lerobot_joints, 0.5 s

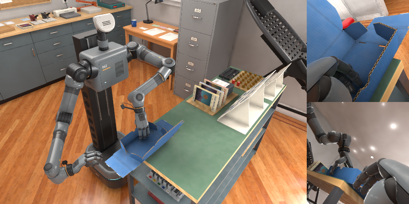R joints -3 28 35 69 127 -105 -93, 410 -387 810, 41 82 -40, 18 36 92, 45, tips 17 16 123, 26 77 125, 6 78 125, -15 78 121. L joints 78 30 -88 108 43 -66 80, 494 -135 880, -5 2 -100, -89 45 5, 41, tips 17 -18 123, 26 -78 124, 6 -73 124, -15 -71 121. Torso joints 621. Base. Camera 1149 -772 1786, -53 61 -59, 75 67 1
{"right_j1.pos": -3.0, "right_j2.pos": 28.1, "right_j3.pos": 34.7, "right_j4.pos": 68.8, "right_j5.pos": 126.8, "right_j6.pos": -105.0, "right_j7.pos": -92.7, "right_grip.pos": 47, "right_thumb_x.pos": 16.7, "right_thumb_y.pos": 16.1, "right_thumb_z.pos": 123.3, "right_index_x.pos": 26.3, "right_index_y.pos": 77.4, "right_index_z.pos": 124.6, "right_middle_x.pos": 5.6, "right_middle_y.pos": 77.5, "right_middle_z.pos": 124.5, "right_ring_x.pos": -15.3, "right_ring_y.pos": 77.7, "right_ring_z.pos": 121.0, "left_j1.pos": 77.9, "left_j2.pos": 29.6, "left_j3.pos": -87.8, "left_j4.pos": 108.3, "left_j5.pos": 42.6, "left_j6.pos": -66.2, "left_j7.pos": 80.4, "left_grip.pos": 42, "left_thumb_x.pos": 17.4, "left_thumb_y.pos": -18.4, "left_thumb_z.pos": 123.4, "left_index_x.pos": 26.4, "left_index_y.pos": -77.9, "left_index_z.pos": 124.2, "left_middle_x.pos": 5.6, "left_middle_y.pos": -73.0, "left_middle_z.pos": 124.3, "left_ring_x.pos": -14.7, "left_ring_y.pos": -71.1, "left_ring_z.pos": 121.4, "t1.pos": 620.8, "forward.pos": 0.0, "left.pos": 0.0, "turn_left.pos": 0.0}

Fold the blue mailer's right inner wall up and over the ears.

{"right_j1.pos": -1.7, "right_j2.pos": 28.6, "right_j3.pos": 34.2, "right_j4.pos": 66.7, "right_j5.pos": 126.0, "right_j6.pos": -105.8, "right_j7.pos": -93.4, "right_grip.pos": 47, "right_thumb_x.pos": 16.6, "right_thumb_y.pos": 16.5, "right_thumb_z.pos": 123.0, "right_index_x.pos": 26.2, "right_index_y.pos": 77.2, "right_index_z.pos": 124.3, "right_middle_x.pos": 5.6, "right_middle_y.pos": 77.5, "right_middle_z.pos": 124.5, "right_ring_x.pos": -15.5, "right_ring_y.pos": 78.5, "right_ring_z.pos": 121.0, "left_j1.pos": 77.7, "left_j2.pos": 28.8, "left_j3.pos": -88.5, "left_j4.pos": 106.7, "left_j5.pos": 44.5, "left_j6.pos": -66.3, "left_j7.pos": 79.2, "left_grip.pos": 42, "left_thumb_x.pos": 17.1, "left_thumb_y.pos": -18.9, "left_thumb_z.pos": 123.4, "left_index_x.pos": 26.4, "left_index_y.pos": -77.3, "left_index_z.pos": 124.7, "left_middle_x.pos": 5.6, "left_middle_y.pos": -73.8, "left_middle_z.pos": 124.8, "left_ring_x.pos": -15.0, "left_ring_y.pos": -71.0, "left_ring_z.pos": 121.4, "t1.pos": 620.0, "forward.pos": 0.0, "left.pos": 0.0, "turn_left.pos": 0.0}
